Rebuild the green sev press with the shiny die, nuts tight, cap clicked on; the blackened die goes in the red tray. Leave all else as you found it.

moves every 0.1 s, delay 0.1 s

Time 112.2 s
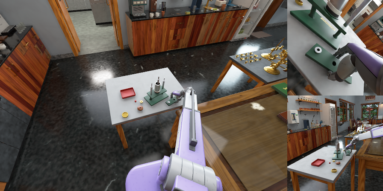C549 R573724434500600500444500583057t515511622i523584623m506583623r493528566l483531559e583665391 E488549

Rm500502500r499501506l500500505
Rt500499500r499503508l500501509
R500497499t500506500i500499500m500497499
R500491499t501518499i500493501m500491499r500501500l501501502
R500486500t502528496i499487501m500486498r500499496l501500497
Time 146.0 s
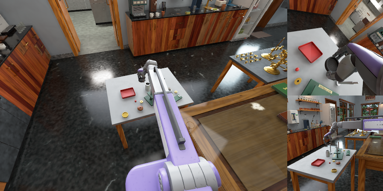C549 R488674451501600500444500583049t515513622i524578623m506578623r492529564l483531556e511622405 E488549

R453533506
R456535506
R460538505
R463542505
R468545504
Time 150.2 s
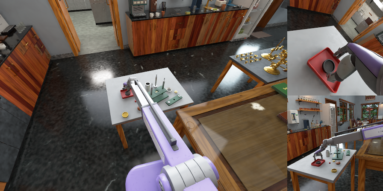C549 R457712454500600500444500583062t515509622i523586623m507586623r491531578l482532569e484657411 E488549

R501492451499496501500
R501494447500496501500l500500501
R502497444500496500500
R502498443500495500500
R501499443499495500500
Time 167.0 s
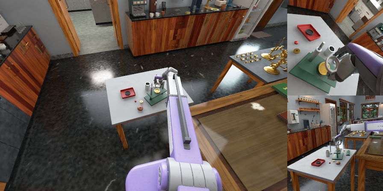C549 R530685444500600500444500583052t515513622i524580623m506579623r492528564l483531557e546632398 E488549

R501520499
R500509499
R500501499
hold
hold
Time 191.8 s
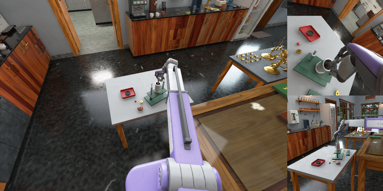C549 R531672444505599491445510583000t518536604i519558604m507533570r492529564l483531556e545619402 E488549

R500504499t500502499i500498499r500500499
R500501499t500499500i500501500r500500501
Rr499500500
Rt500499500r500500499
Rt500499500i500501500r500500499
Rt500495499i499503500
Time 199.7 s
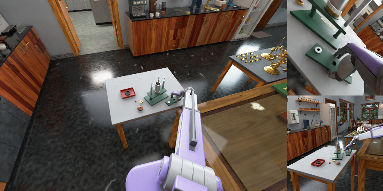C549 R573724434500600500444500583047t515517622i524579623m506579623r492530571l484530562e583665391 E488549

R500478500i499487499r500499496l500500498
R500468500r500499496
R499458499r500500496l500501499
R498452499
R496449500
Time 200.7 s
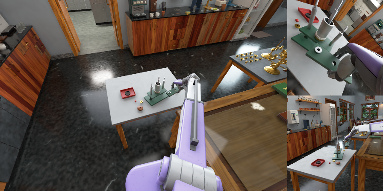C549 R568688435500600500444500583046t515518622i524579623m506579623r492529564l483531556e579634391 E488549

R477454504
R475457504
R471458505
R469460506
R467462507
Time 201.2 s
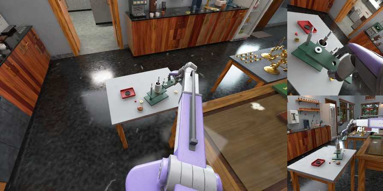C549 R555665438500600500444500583046t515518622i524579623m506579623r492528564l483531556e566613393 E488549

R465464507
R463468507
R462473507
R465483506
R472496505
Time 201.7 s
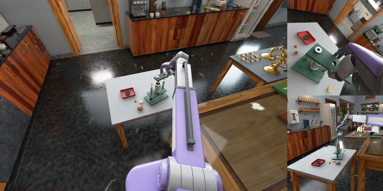C549 R536650442500600500444500583046t515518622i524579623m506579623r492529564l483531556e550602397 E488549

R482506504
R492512501
R498510499
R501504499
R501499499
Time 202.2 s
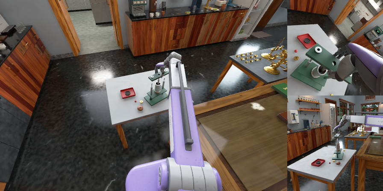C549 R530654444500600500444500583046t515518622i524579623m506579623r492529564l483531556e546606398 E488549

hold
hold
hold
R502497499
R503498498499500501500
R502505498
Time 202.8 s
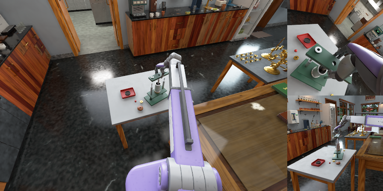C549 R530655444500600500444500583046t515518622i524579623m506579623r492529564l483531556e546606398 E488549

R501512499
R500516499
R501514499
R501507499
hold
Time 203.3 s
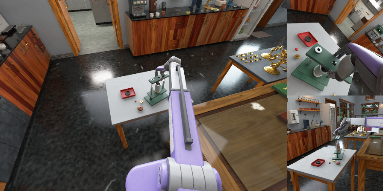C549 R530662444499600499444500583046t515518622i524579623m506579623r492528564l483531556e547612398 E488549

hold
hold
hold
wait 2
R500498499
R500499499500499500500
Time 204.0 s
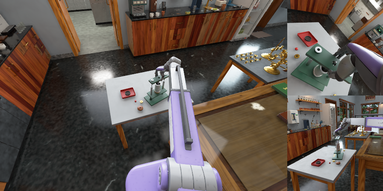C549 R530662444499600499444500583046t515518622i524579623m506579623r492528564l483531556e547613398 E488549

R500500499
R500501499
R500502499t501527492m500486497
R500503499
R500503499
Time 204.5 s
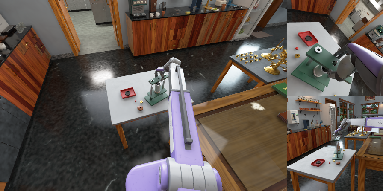C549 R530664444499600499443500582046t515518622i524579623m506579623r492528564l483531556e547614398 E488549

R499503499
R499503499
R500503500
R501502500
hold
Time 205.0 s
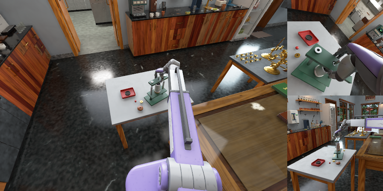C549 R530667444499600499443500582046t515518622i524579623m506579623r492528564l483531556e547617398 E488549

R500498499
hold
hold
R500496499
R500495499
R500495499
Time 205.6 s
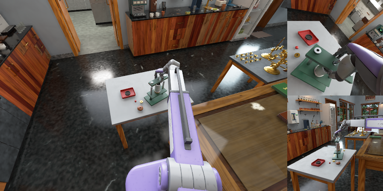C549 R530667444499600499443500582046t515518622i524579623m506579623r492528564l483531556e547617398 E488549

hold
hold
R501496499500499501500
R502494499498500503500
R503493499497501505500
R502496499498501505500
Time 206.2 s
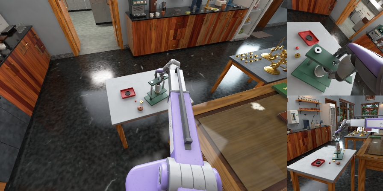C549 R530667444498600498443500582046t515518622i524579623m506579623r492528564l483531556e548616399 E488549

R501500499
R500502499t504527491
R500501499
hold
hold
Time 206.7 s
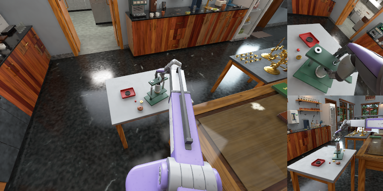C549 R530668444493600496444499583046t515518622i524579623m506580623r492529564l483531556e550618400 E488549

hold
R500498499
R500501499
R500503499
R501503499
R501502499
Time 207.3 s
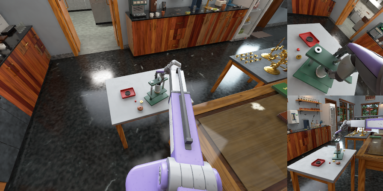C549 R530669444493600496444499583046t515518622i524579623m506580623r492529564l483531556e549619400 E488549

R501503499
R500503499
R500503499
R500503499
R501503499
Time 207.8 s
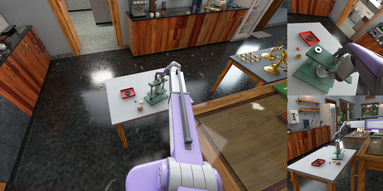C549 R530672444493600496444499583046t516518622i524579623m506580623r492529564l483531556e550621400 E488549

R501503499
R500505499t502524493i499487499m500487497
R500503499t501511498i499494500m500494499
R500501499t500499500i500501500m500501500r500500501
Rr500499500
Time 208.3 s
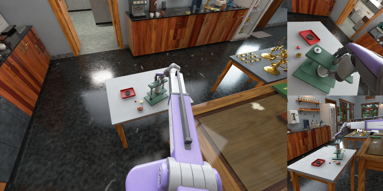C549 R530675444493600496444499583047t516518622i524580623m506580623r492528564l483531556e550624400 E488549

Ri500501500m500501500r500500499
Rt500500499m500501500r500500499
Rt500499500i500502500m500502500r500501500
Rt500494500i500506500m500505500r500500503l500500502
Rt500491500i500508499m500505499r499501505l500499506
Rt500494500r499501505l500500510
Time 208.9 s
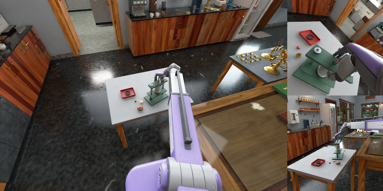C549 R530675444493600496444499583058t515512622i524585623m506585623r492528566l483531557e550624400 E488549

Ri500502500m500501500r499503507l500500506
Ri500499500r500502507l500500506
R501495499i500498500r500500505l500501506
R501485499i500498500r500500504l500501506
R500472499
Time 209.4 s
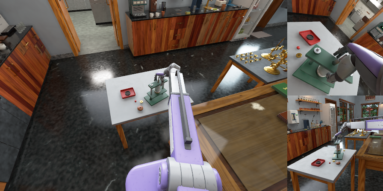C549 R530673444493600496444499583064t515508622i524587623m506587623r492531577l482531569e550622400 E488549

R500459500i500499500l500501502
R500454500
R500457500
R500468499
R501483499
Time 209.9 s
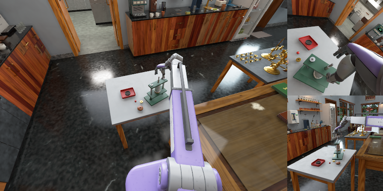C549 R530655444493600496444499583063t515508622i524586623m506587623r492531578l482532570e549608400 E488549

hold
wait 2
R500499499
Rt500498501i499504500m499493499
Rt500492501i496510498m499475492
Rt500486501i494514497m499460478
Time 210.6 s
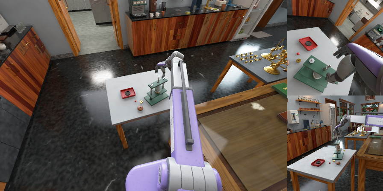C549 R530652444493600496444499583064t515508622i524587623m506585623r492531578l482532570e550605400 E488549

Rt500485500i494513496m500461470
Ri496508497m501475473
Rt500495499
Rm501496492
Ri499500500
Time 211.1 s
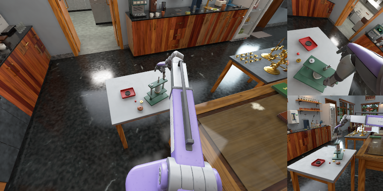C549 R530652444493600496444499583065t515491622i516603619m506538590r492531578l482532570e550605400 E488549

R499498499t500502500i499498501
R496493497t500506500i500495502
R490493494500500499500t500509500i500492502
R478501490t500510500i500491503
R467513486501500498500t500511500i500491502
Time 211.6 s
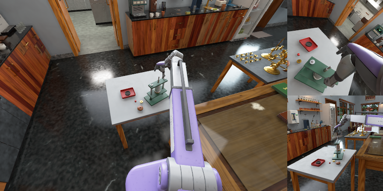C549 R528651443494600496444500583057t515496622i516599620m506536587r492531578l482532570e548603399 E488549

R459524482501500498500t500511500i500493502
R457530480502500498500t500511500i500492501
R458534481502500498500t500508500i500491501
R460537482501500498500t500506500i500490501
R463541484501500498500t500504500i500491500
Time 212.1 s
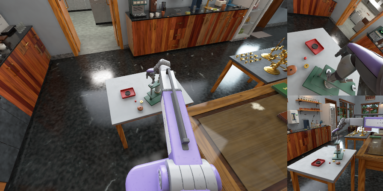C549 R509663435497600498444500583034t515512622i516585623m506536587r492531578l482532570e530614390 E488549

R468544486t499504500i499495500
R474549488501500499500t499505500
R481552491t500498500i500498500
R491555495t501504499i501489499m500499498r500500498l500500499
R498555497t500498500i500499500m500500501r499500500l500500501
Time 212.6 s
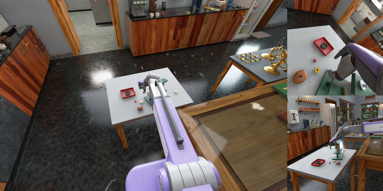C549 R493690429500600499444501583025t515517622i515576623m506536586r492531578l482532570e515638384 E488549

R501554499t500502500m500500501
R501550499t500505499i500497500m500500501r500500499l501500500
R501540499t500502500i500502500r500500499l501501500
R501527499
R501512499
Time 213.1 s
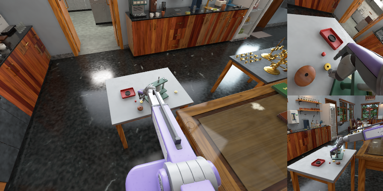C549 R492714428500600499444501583018t515521621i516572623m506536587r491531578l482532570e515656384 E488549

Rl500500501
R501499500
hold
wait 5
R501505499501501500500t500503500i500498500
R501511499t500505500i500496500
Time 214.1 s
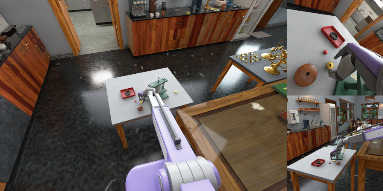C549 R493717429500600499444501583022t515519622i515576623m506536587r491531578l481532570e515659384 E488549

R500513499t500505500i500496500
R500512500t500505500i500496500
R501507500t500504500i500495500
Rt500504500i500495500
Rt500504500i500495500
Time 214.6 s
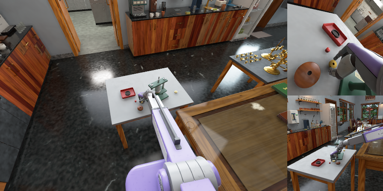C549 R493723429500600500445500583012t515526622i516570623m506536587r491531578l481532570e515664384 E488549

Rt500505500i500494499
Rt500503499l501500500
Rt501508497i501491498m500499497r500499497l501500498
Rt501514495i502486497m500498496r500499496l502499496
Rm500498496r500499496
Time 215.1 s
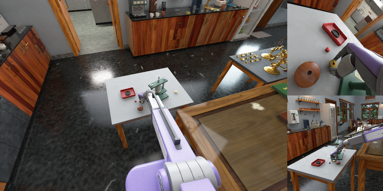C549 R493723429500600500445500583009t515527622i515566623m507536586r491531578l482532570e515664384 E488549

Rm500498496r500499496l502500496
R500495499m500498496r500499496l502500496
R500488499m500499496r500499496l501499496
R501476499m500499496r500499496l501499496
R501464500m500499496r500499496l500499496
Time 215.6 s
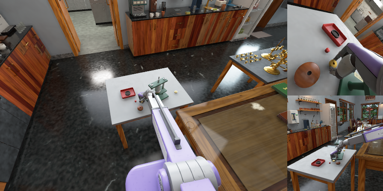C549 R493721428500600500445500583006t515528622i515566623m507533580r491529572l484531563e515662384 E488549

R501455500m500499496r500499496
R500448500m500499496r500499496l500500498
R501446499m500499496r500500496
R502446499500499500500
R505445501m500500497r500500497l501501499
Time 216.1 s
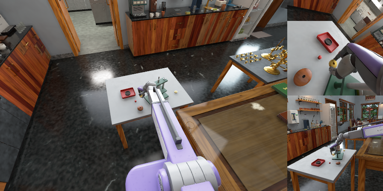C549 R493699429500600500445500583006t515528622i515566623m507532574r492528567l483530558e515643383 E488549

R510447502500498500500
R516449504500496500500
R522451505500494500500m500501498r500501497
R529455507500492500500
R535460509500490501500
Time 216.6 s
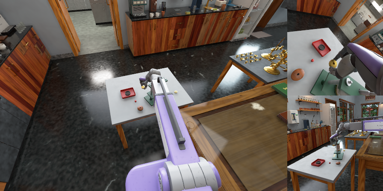C549 R499672430501600500440500580006t515528622i515566623m507532571r492528565l484531556e521621385 E488549

R537471510500490501500
R534486509500491500500
R524500506499494499500
R513510502499497500500
R504513500500499500500
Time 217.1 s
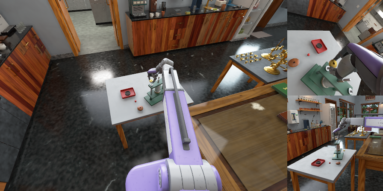C549 R514661434500600500429500570006t515528622i515566623m507533570r492529565l484531556e536612392 E488549

hold
hold
hold
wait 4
R500500499
R501502499
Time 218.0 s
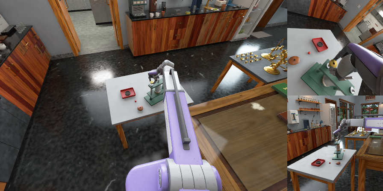C549 R515665435500600500428500570006t515528622i515566623m507533570r492529565l484531556e537615393 E488549

R501504499
R501505499
R500505499
R500505499
R501503499
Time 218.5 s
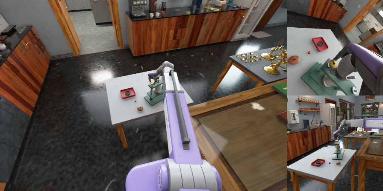C549 R515667435500600500428500570006t515528622i515566623m507533570r492529565l484531556e537617393 E488549

R501501499
hold
hold
R500500499500514500500
R500500499500529500500
R500499499500537500500
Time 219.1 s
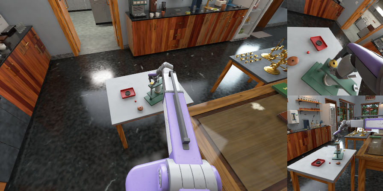C549 R515668435500600500437500578006t514528622i515566623m507533570r492529565l484531556e536618391 E488549

R500499499501537500500
R500499499501537500500
R500500499500537500500
R500500499500538500500
R500499499501535499500t502509497i501490498
